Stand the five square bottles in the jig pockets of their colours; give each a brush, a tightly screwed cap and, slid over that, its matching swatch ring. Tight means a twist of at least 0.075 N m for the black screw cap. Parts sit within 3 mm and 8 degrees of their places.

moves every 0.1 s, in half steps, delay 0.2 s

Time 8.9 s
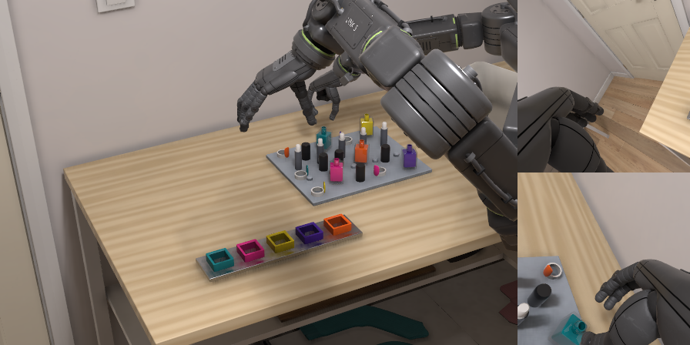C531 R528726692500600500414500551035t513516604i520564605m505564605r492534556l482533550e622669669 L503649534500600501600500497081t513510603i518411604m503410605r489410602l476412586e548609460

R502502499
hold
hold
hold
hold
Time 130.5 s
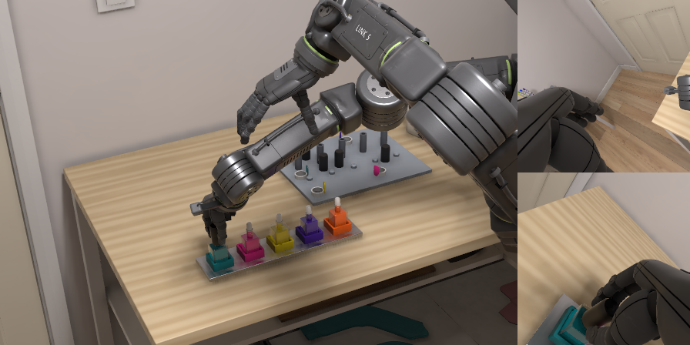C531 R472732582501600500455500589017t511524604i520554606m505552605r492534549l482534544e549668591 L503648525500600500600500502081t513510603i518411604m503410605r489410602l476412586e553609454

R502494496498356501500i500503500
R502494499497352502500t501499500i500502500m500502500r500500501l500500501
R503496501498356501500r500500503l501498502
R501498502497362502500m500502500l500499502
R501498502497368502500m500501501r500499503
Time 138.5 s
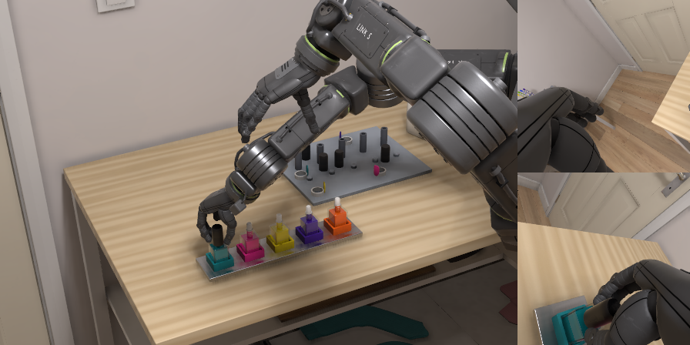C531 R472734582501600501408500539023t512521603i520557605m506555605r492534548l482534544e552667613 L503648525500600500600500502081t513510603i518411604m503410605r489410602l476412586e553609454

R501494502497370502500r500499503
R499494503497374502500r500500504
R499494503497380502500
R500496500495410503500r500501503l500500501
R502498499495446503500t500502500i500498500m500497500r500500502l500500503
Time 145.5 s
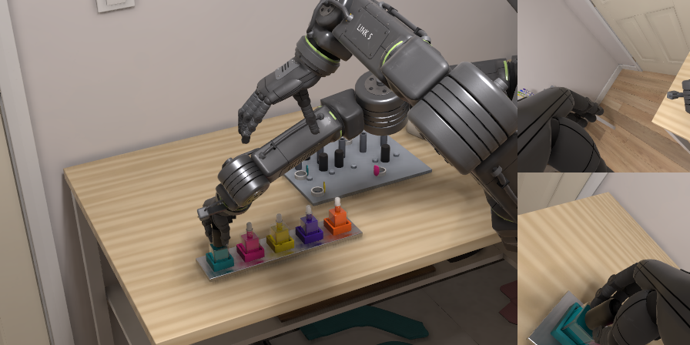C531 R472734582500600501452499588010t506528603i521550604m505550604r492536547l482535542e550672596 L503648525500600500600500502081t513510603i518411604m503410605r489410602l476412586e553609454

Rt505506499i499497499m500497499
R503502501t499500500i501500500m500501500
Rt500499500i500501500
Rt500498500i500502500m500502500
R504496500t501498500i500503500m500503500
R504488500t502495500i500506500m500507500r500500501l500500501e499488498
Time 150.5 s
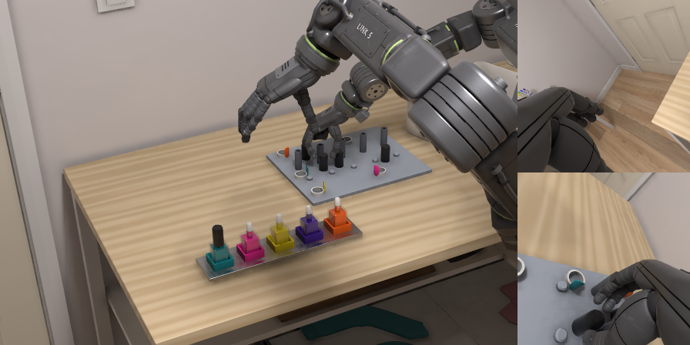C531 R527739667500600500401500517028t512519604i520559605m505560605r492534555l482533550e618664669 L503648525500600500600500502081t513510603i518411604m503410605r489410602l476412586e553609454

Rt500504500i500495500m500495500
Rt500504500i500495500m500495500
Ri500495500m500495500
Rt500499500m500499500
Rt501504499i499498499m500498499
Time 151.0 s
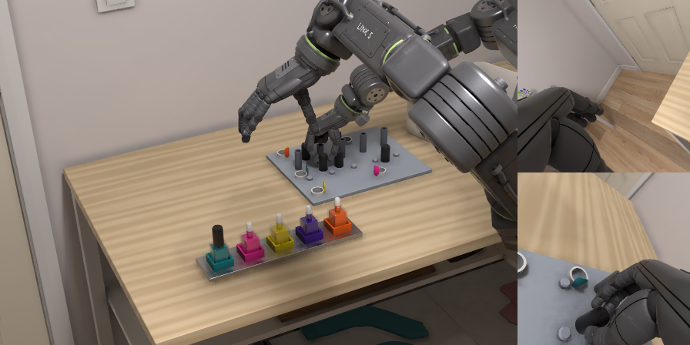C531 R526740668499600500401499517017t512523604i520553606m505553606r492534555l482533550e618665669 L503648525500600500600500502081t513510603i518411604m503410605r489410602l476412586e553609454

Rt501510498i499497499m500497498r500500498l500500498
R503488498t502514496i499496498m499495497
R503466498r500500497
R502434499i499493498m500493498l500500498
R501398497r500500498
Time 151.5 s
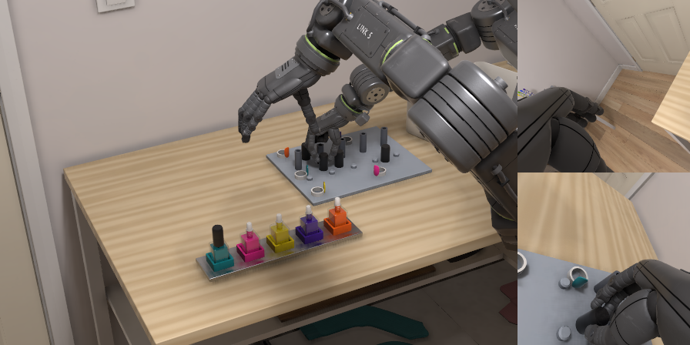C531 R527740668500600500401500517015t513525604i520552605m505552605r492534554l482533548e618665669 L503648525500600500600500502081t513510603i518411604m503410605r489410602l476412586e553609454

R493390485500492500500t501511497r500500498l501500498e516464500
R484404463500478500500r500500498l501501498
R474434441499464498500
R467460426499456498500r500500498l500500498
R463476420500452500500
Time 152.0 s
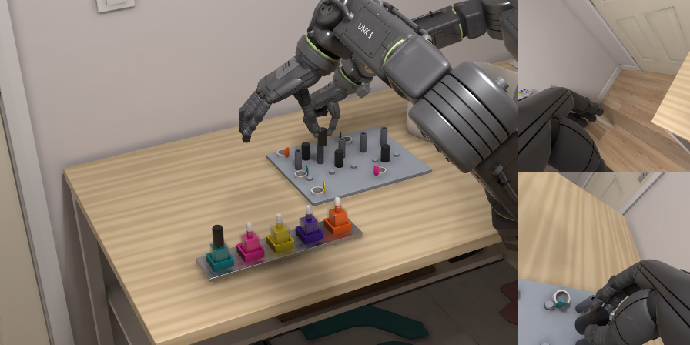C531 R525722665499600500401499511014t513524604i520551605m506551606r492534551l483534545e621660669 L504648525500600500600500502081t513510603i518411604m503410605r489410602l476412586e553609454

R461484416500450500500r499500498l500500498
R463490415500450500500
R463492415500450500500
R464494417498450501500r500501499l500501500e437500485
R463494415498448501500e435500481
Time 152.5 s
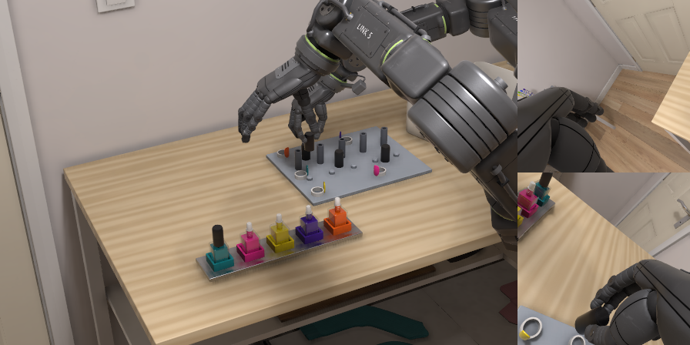C531 R517718649500600500403500478014t513524604i520551605m506551606r491534548l482534543e612657668 L503648525500600500600500502081t513510603i518411604m503410605r489410602l476412586e553609454

R462494418498448501500
R463494415500448500500
R463492415500450500500
R463492415501450502500
R461492416498450501500
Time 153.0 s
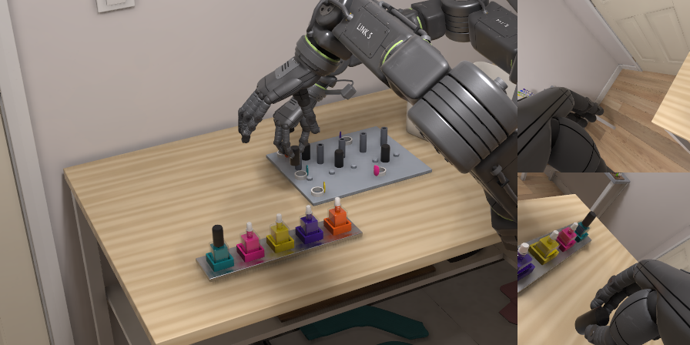C531 R509717632500600500417500445014t513524604i520551605m506551606r492535548l482535543e599658664 L503648525500600500600500502081t513510603i518411604m503410605r489410602l476412586e553609454

R462492418498450501500e422514456
R464494417498450501500
R463494415499450503500
R463494415499450503500
R463496415498450501500
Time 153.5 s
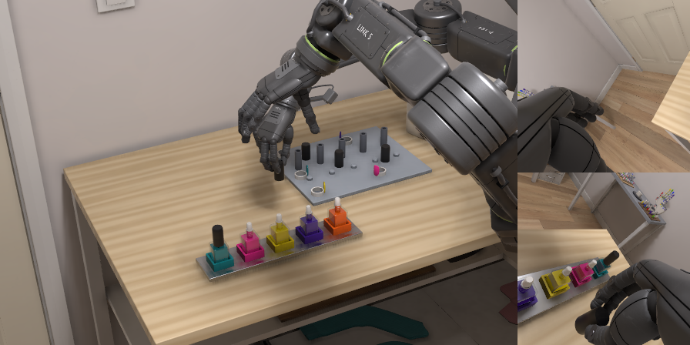C531 R501716616500600500441500419014t513524604i520551605m506551606r492535548l482535543e584661657 L503648525500600500600500502081t513510603i518411604m503410605r489410602l476412586e554609454

R464498417500450500500
R464500417500450500500e419514413
R464504417501450502500
R462510418501450502500
R468518428501456502500
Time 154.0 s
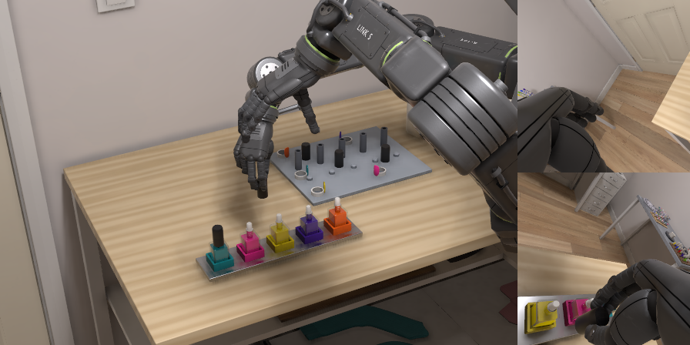C531 R492715599500600500473500404014t513524604i520551605m506551606r492535548l482535543e569665644 L503648525500600500600500502081t513510603i518411604m503410605r489410602l476412586e554609454

R479526447500468500500
R490524468
hold
hold
hold
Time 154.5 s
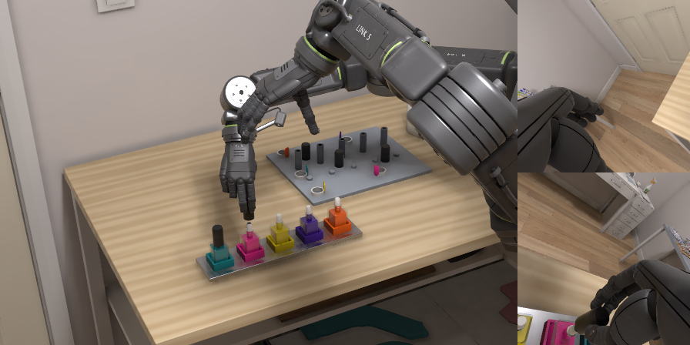C531 R487719587500600500497500400014t513524604i520551605m506551606r492535548l482535543e557669626 L503648525500600500600500502081t513510603i518411604m503410605r489410602l476412586e554609454

R503500501
R503500501
R503500501500498500500
R505504504
R503510505
R503516505
R504520502
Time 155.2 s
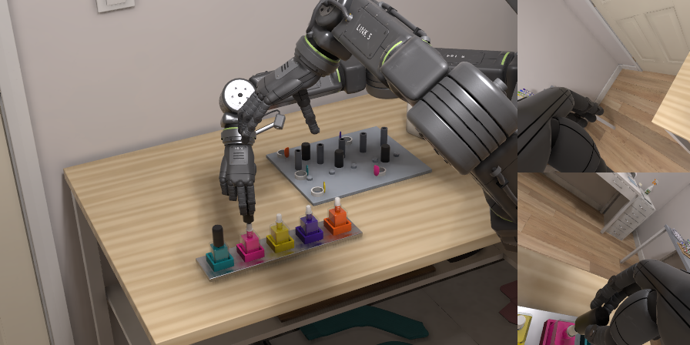C531 R487720587500600500498500400014t513524604i520551605m506551606r492535548l482535543e556669625 L503648525500600500600500502081t513510603i518411604m503410605r489410602l476412586e554609454

R504524502
R503526501
R503524501
R504520500
R504512500
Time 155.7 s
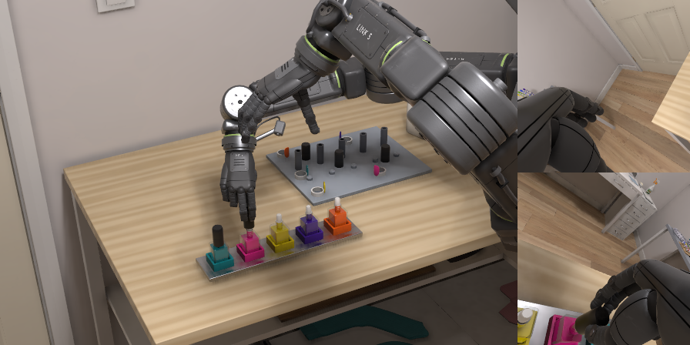C531 R487725588500600500498500400014t513524604i520551605m506551606r492535548l482535543e556672624 L503648525500600500600500502081t513510603i518411604m503410605r489410602l476412586e554609454

R503506501
R503502501
hold
hold
R501502502501546502500t501515496m499493497r500501499l500500499e525486553
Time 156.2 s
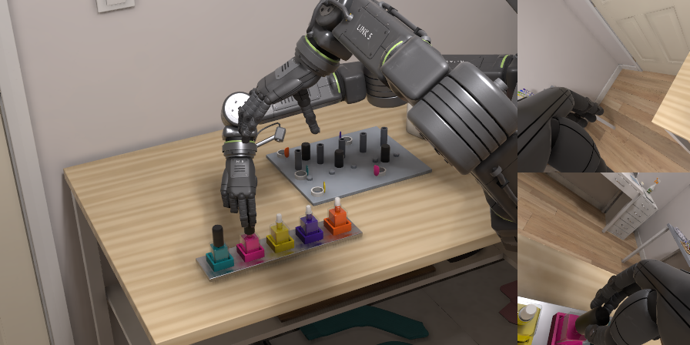C531 R487727588500600500498500400014t513524604i520551605m506551606r492535548l482535543e556673624 L503648525500600500600500502081t513510603i518411604m503410605r489410602l476412586e554609454

R501502502501592502500
R504502502501626502500e551440600
R505502501498636501500i498493498
R506502499495626503500e518384522
R505502497495610503500
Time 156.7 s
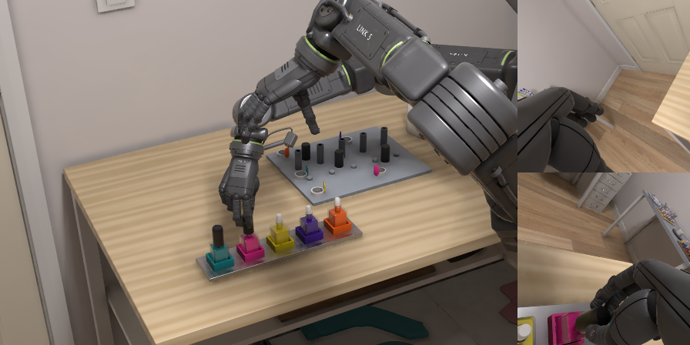C531 R486727588500600502462502408014t512525604i521551605m505551605r492536547l482535542e561669634 L503648525500600500600500502081t513510603i518411604m503410605r489410602l476412586e554609454

R506502499495598503500
R507502503497594499500e485408441
R507502503497596499500e488464465
R504502502498602501500e488524491
R499502503500614504500e483564499
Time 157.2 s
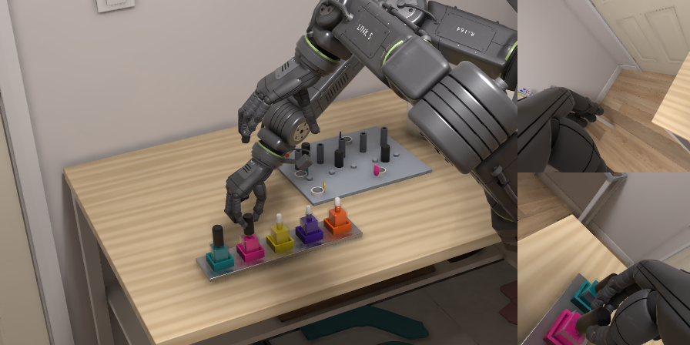C531 R487728588500600501408501462014t511525604i520550605m505551605r492536547l482535542e562645631 L503648525500600500600500502081t513510603i518411604m503410605r489410602l476412586e553609454

R499502503502630503500t504515496e473576479
R500502504502642503500
R502502503501646502500e453534407
R504502502503648501500e452514379
R505504501502646499500t503513496i499494498m500494497e456492351
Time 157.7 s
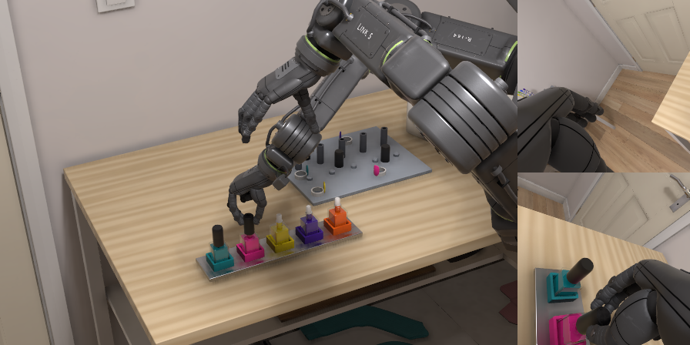C531 R486728588501600499408501540014t511525604i520550605m505551605r492536547l482535542e558653627 L503648525500600500600500502081t513510603i518411604m503410605r489410602l476412586e554609454

R504500500503612501500t501506499i500498499m500497499e470486371
R503498498503564501500t500499500i500501500m500501500
R503498501503492501500i500502500m500502500e502494499
R504500502500428500500t500499500i500502500m500502500e514494566
R504500502500384500500t501498500i500503500m500502500e528492607
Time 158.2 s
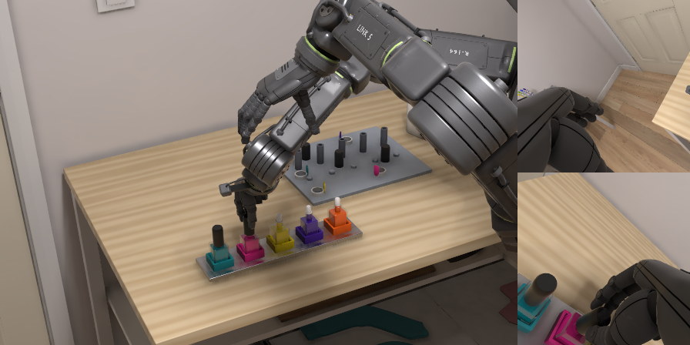C531 R486728588500600500471500596015t511524605i520551605m505551605r492536547l482535542e551652605 L503648524500600500600500502081t513510603i518411604m503410605r489410602l476412586e553609454

R504500500499362498500t500496500i500505500m500505500e540512632
R505498497500354500500t501496500i500505500m500505500r500498502l500499503e550538640
R503498498498352501500t501498500r500499505l501498503
R504498502499354503500t501501500r500499504l500499505
R504500502498356501500l500499503
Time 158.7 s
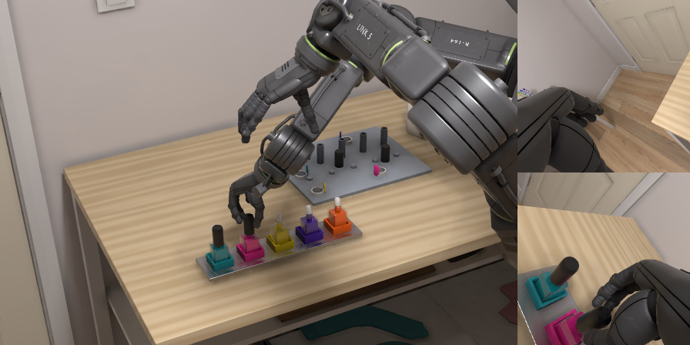C531 R487729588501600500417501555024t511519605i520556605m505556605r492535547l482534543e556653623 L503648525500600500600500502081t513510603i518411604m503410605r489410602l476412586e554609454

R504500502498364501500r500501503
R499496503498374504500r500500503l500500501
R498496504496380505500l501500501e508562521
R495496503496380505500r500500502l501500501
R498498501495376503500l500500501
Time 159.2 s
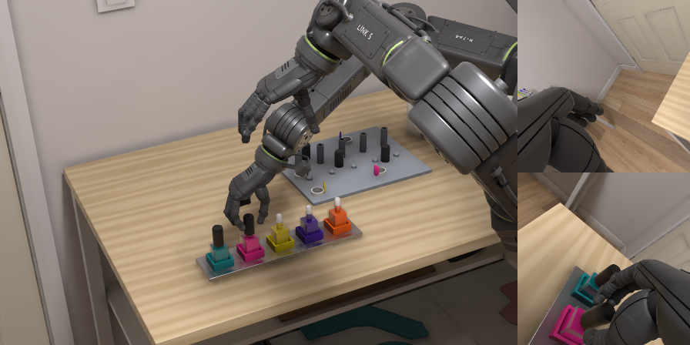C531 R487729588502600502407503462025t512520605i520558605m505558605r492535553l482533547e565658638 L503648525500600500600500502081t513510603i518411604m503410605r489410602l476412586e554609454

R500500500496368500500r500500501l500500502
R502500499496362500500r500499501e444554392
R504500495496392500500
R506498494495434503500t500502500i500498500m500498500
Rt500506500i500495500m500495500
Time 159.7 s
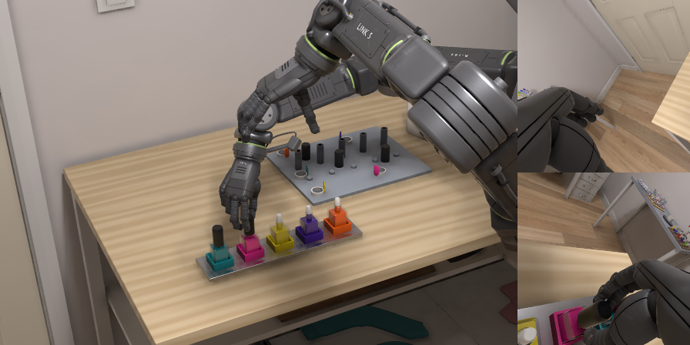C531 R486729589501600502469502405025t512520605i520558605m505558605r492534555l482533550e561674632 L503648525500600500600500502081t513510603i518411604m503410605r489410602l476412586e554609454

R505500501
Rt500505500i500495500m500495500
Rt500501500i500499500m500495500
Rm500497500
Rt501507498i499497499m500498499
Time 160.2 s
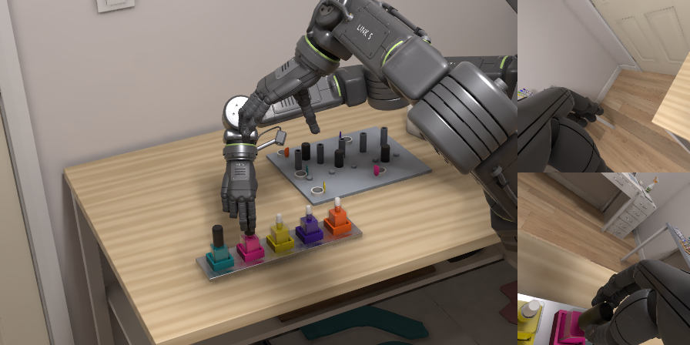C531 R487729588500600499497499400017t512525605i520554606m505554605r492534555l482533550e557675624 L503648525500600500600500502081t513510603i518411604m503410605r489410602l476412586e554609454

Rt501513496i499494498m500497498r500500498l500500498
Rl501500498
Ri499494498m500496498r500500497
Rl501501498
R505498501i499493498r500500498
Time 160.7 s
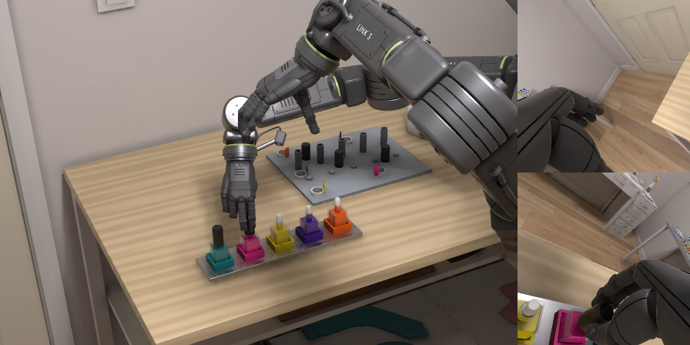C531 R486729588500600500497500400014t512526604i520554605m505552605r492534554l482533548e557675624 L503648525500600500600500502081t513510603i518411604m503410605r489410602l476412586e554609454

Rr500500498l500500498
hold
Rt502511497r500500498l500500498
hold
Rr500500498l500500498
hold
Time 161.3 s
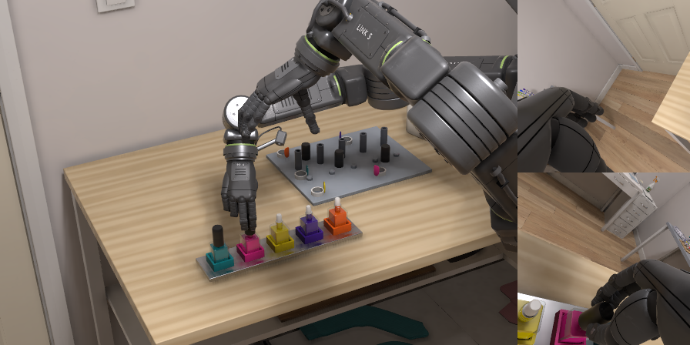C531 R487729588500600500497500400014t512526604i521553605m505552605r492534550l482533545e557675624 L503648525500600500600500502081t513510603i518411604m503410605r489410602l476412586e554609454

R504500502502516499500
R502500503502558499500r500501499l500501499
R502500503502600499500e548474590
R504500502501630502500
R507500500498638504500t502513496i498493498m499494498r499501499l500501499e536404563 Le496500505
R506500499496628505500t502515496i498492498
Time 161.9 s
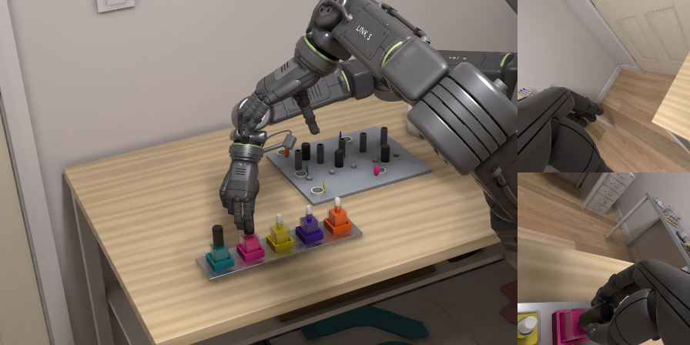C531 R486729589501600502464502407014t512526604i521553605m506552605r492534548l482534543e560674631 L503648525500600500600500502081t513510603i518411604m503410605r489410602l476412586e554609454

R508500498495614503500t502515495m499493497
R509502499496610500500r500501499e493424476
R507502500496618500500t503515495e485468472
R504500502497630502500
R499500503499640505500
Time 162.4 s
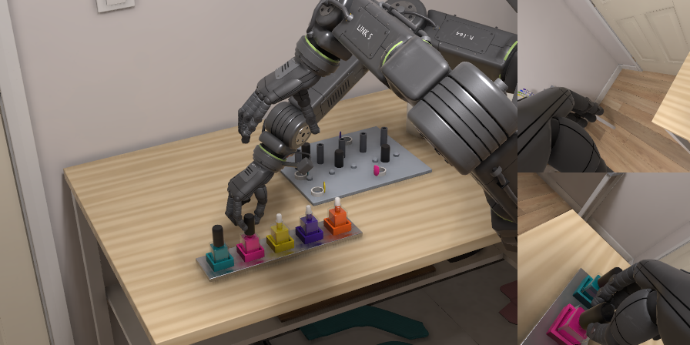C531 R487730589502600501406502465013t512527604i520553605m504552605r491535547l482535542e564654636 L503648525500600500600500502081t513510603i518411604m503410605r489410602l476412586e553609454

R498500501500646504500
R500500500502648503500
R502502499503650501500e451512385
R504502500502650499500e451502361
R506500499502632499500t501509498i499495499m500496499e461484355
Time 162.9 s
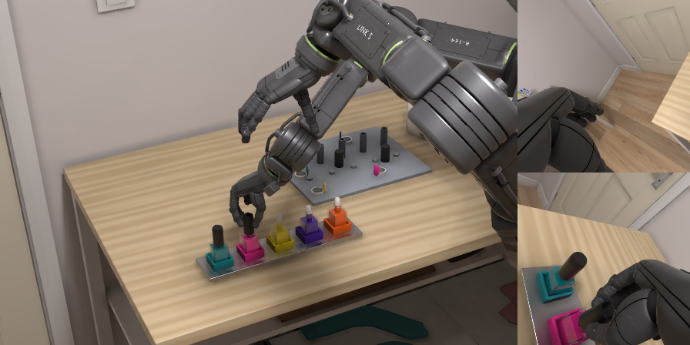C531 R487730589500600499418500557013t512527604i520553605m504552605r492536547l482535542e558655627 L503648525500600500600500502081t513510603i518411604m503410605r489410602l476412586e553609454

R506498499503590501500t500502500i500499500m500499500
R504498500503530501500t500499500i500501500m500501500
R505500501500460500500t501499500i500502500m500502500e507498535
R504500502499406498500t501499500i500503500m500502500
R504500500499372498500t501498500i500503500m500503500e532506619
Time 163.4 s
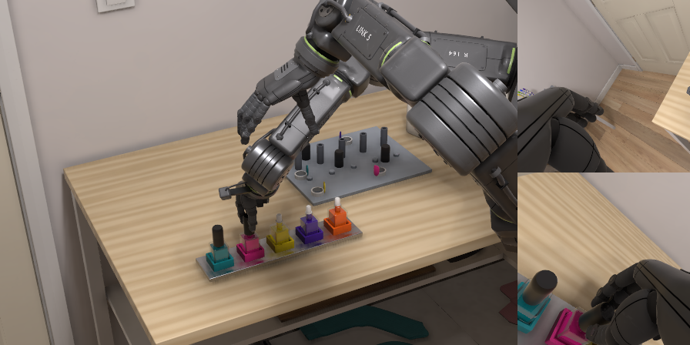C531 R487730589500600501469499595016t511525605i520554606m504553605r492536547l482535542e551653605 L503648525500600500600500502081t513510603i518411604m503410605r489410602l476412586e553609454

R503498498500358500500t500497500i500503500e545530636
R503498498498352501500e551546635
R502498499498352501500m500501500
R503498501498354501500m500501500r500498502l500500502
R503500501498360501500t500499500m500502500r500498505l500499502
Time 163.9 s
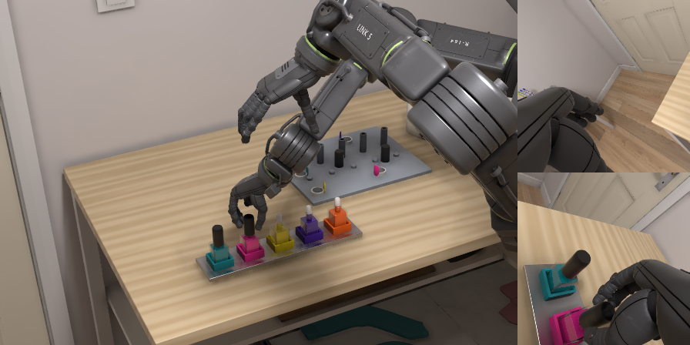C531 R487730588501600500407501537023t512522605i520558606m505556605r492536547l482535542e558655626 L503648525500600500600500502081t513510603i518411604m503410605r489410602l476412586e553609454

R501498502498370504500r500499504l501498505
R497496502496380505500r500500503l500499503
R496496500496384505500r500500502e506564510
R496496500497382502500l500500501
R499498498497376502500m501500501r500500502l500500501
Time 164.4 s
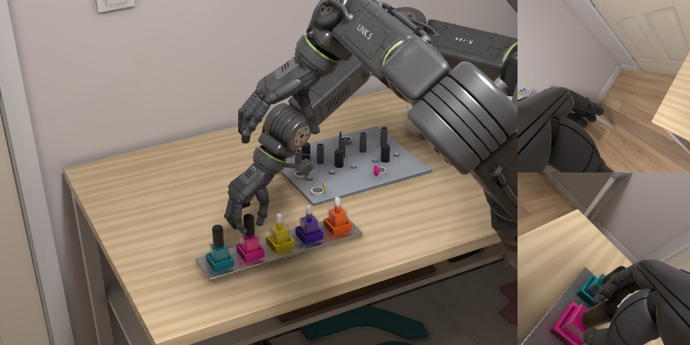C531 R487731589502600502414502448025t512521605i520558606m505558605r492534551l482533547e565660639 L503648525500600500600500502081t513510603i518411604m503410605r489410602l476412586e553609454

R501500497496366500500
R502500496494370501500m501500500r500500502l500500501
R504500495494406501500r500500502l500500501
Rt501505500i500495500m500495500l501499502
R506500499t501506500i500493500m500495500
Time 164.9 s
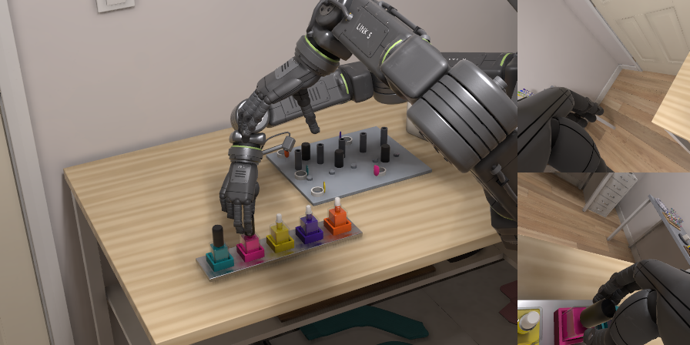C531 R486731589501600501483501401025t512521605i520558606m506558605r492534554l481533548e560675630 L503648525500600500600500502081t513510603i518411604m503410605r489410602l476412586e553609454

Rm500495500
Rt500503500i499493500m500494500
Rt500500499i499498500m500495500
R503500501t500504499i499496499m500499499
Rt501511497i499495498m500498498r500500499
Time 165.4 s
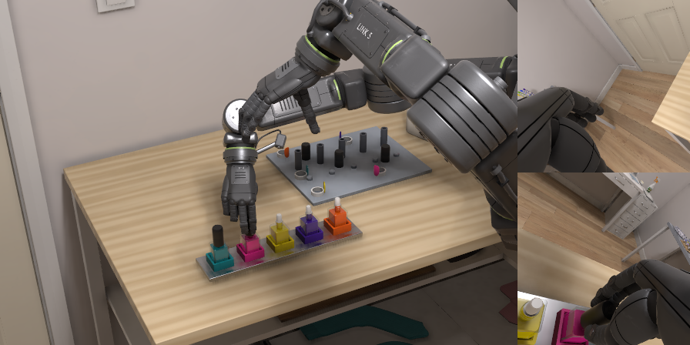C531 R487731588500600499497499400016t512524605i521553607m506552606r492534555l482532550e556676623 L503648525500600500600500502081t513510603i518411604m503410605r489410602l476412586e553609454

Rt501515496i499493498m499497498r500500497l500500498
Rl501500498
R502500503500532500500t502512497i499493498e516492537
R502500503500576500500i499492497m500496498r500500498l501501498
R504500502502616499500r500500498
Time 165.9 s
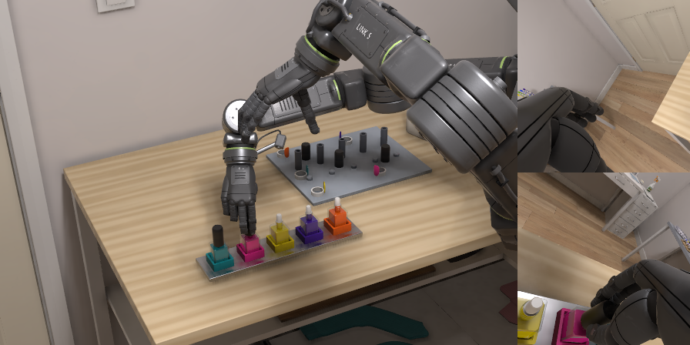C531 R487731588500600500497500400014t512526604i520553606m505552605r492534553l483532548e557676623 L503648525500600500600500502081t513510603i518411604m503410605r489410602l476412586e553609454

R505498501501638502500t503513496i498490497m500495498r500500498l500500498e546422587
R506500499498634504500t503514496r500500498l500500498
R508500498495620503500t503516495i497490497m500495498r500500498
R510500497495606503500r500500498l500500498e496408486
R508502498496608500500i498489496r500501498l500501499e492458484
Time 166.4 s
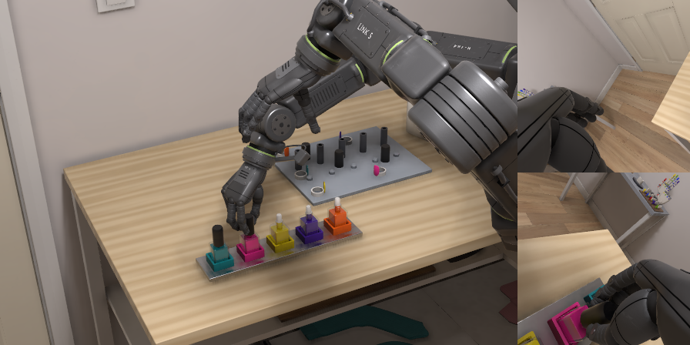C531 R486731589501600503427502432013t512526604i521552606m505551605r492534550l483533545e564666638 L503648525500600500600500502081t513510603i518411604m503410605r489410602l476412586e553609454

R504500500497620502500l500501499e488492479
R503500501498634504500
R500498500500644504500
R500500500502648503500t505515495r499501499l500501499e453514414
R502500499501650502500e450508395
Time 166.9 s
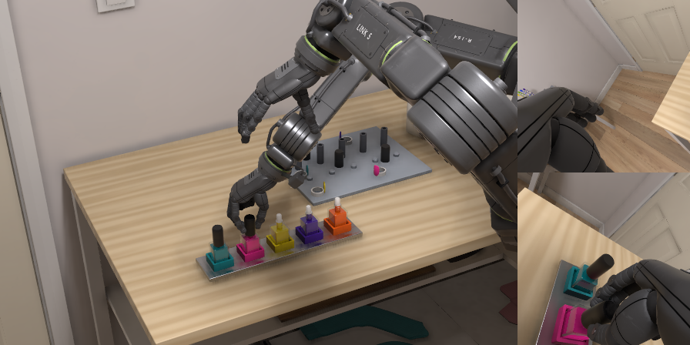C531 R487732588501600500400501506013t511527604i521552606m505551605r492535548l482534544e562656635 L503648525500600500600500502081t513510603i518411604m503410605r489410602l476412586e553609454

R504500500503648501500e449500374
R504502500503648501500t505515495i497490497e455490352
R503498498503620501500t502507498i499495499m500498499e466484364
R503496498503576501500t499500500i500501500m500501500
R503496498502508499500t500499500m500502500e497492480
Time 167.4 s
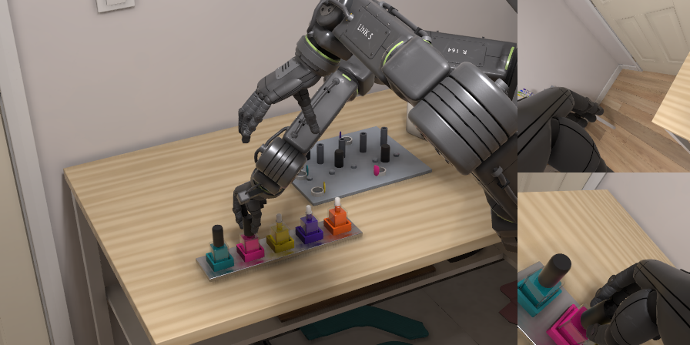C531 R487732589500600500452500588013t512526604i521552606m505550604r491535547l482535543e553657615 L503648525500600500600500502081t513510603i518411604m503410605r489410602l476412586e554609454

R503498501499442498500t500499500i500502500m500502500e512496554
R504500502499392498500t501499500i500502500m500502500
R505500501500366500500t501497500i500504500m500503500e537508627
R504500500498356501500t501496500i500505500m500504501r500498502l500499501e550534640
R503500498498352501500t501497500i499504500m500504501r500499505l500498505
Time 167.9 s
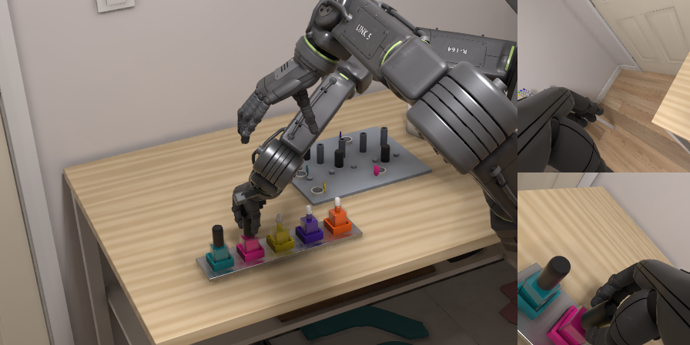C531 R487732589500600500440500580018t511523605i521554606m505553605r491535547l482535543e552654612 L503648525500600500600500502081t513510603i518411604m503410605r489410602l476412586e553609454

R501498502498354501500t501499500i499502500r500500504l500499503
R503498501498356501500r500500503l500499502
R503498501498362501500r500500502l501499502
R501498502498374504500l501499503
R497496502496384505500r500500502
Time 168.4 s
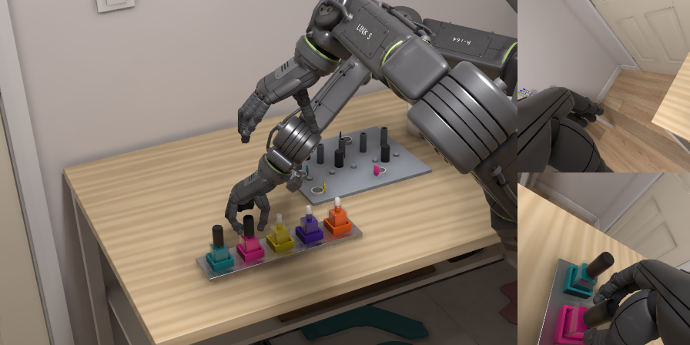C531 R487732588502600501400502492025t512520605i520559606m505558605r491534552l481533546e562658634 L503648525500600500600500502081t513510603i518411604m503410605r489410602l476412586e554609454

R495496503496384505500r500500502e501582506
R497498502497376502500l500500501
R500500500496366500500r500500502
R502500496496358500500
R506500494494382501500e445538391
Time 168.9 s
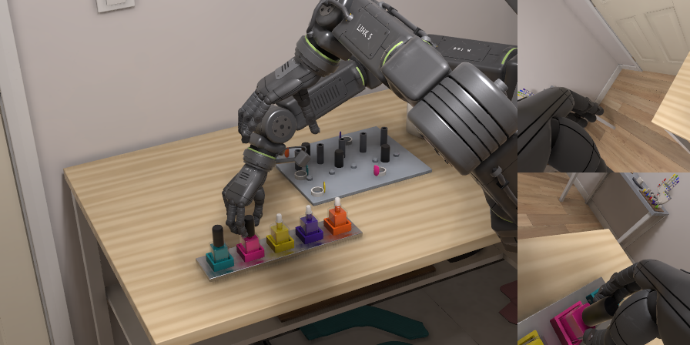C531 R486732589501600502440503420025t512520605i520559606m505558605r491534554l482532549e564668638 L503648525500600500600500502081t513510603i518411604m503410605r489410602l476412586e554609454

R506498494494424501500t500501500i500498500m500499500
R507498496t500506500i500493500m500494500
R504500500
Rt500505500i500493500m500494500
Rt500501500i500498500m500494500
